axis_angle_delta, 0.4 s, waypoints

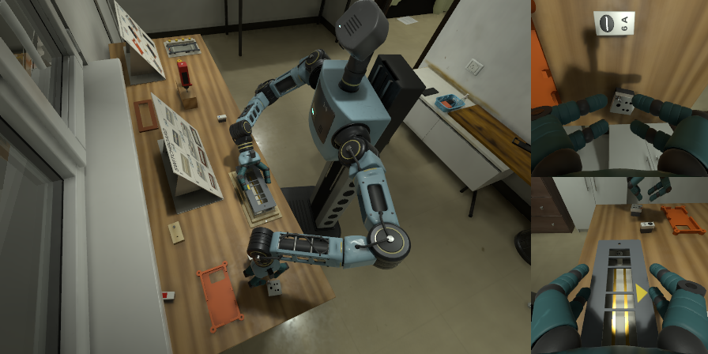R 355 134 96, -22 80 -56, 97 26 0, 80, tips 19 -48 131, 19 48 131, -19 50 131, -19 -50 131. L 354 478 69, -14 14 -98, -94 -32 9, 26, tips 19 21 109, 19 -21 109, -19 -21 109, -19 21 109. Base. Camera 462 680 933, -15 -56 -81, -99 13 9

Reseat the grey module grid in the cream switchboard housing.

right position: 0.0 0.0 0.0; gripper: 8.0; thumb: 0.0 0.0 0.0; index: 0.0 0.0 0.0; middle: 0.0 -4.4 -0.6; ring: 0.0 4.4 -0.6
left position: 1.0 0.0 0.1; rotation: 0.25 -0.03 0.97 30.2; gripper: 2.6; thumb: 0.0 0.0 0.0; index: 0.0 0.1 0.0; middle: 0.0 0.0 0.0; ring: 0.0 0.0 0.0
base: 0.0 0.0 0.0
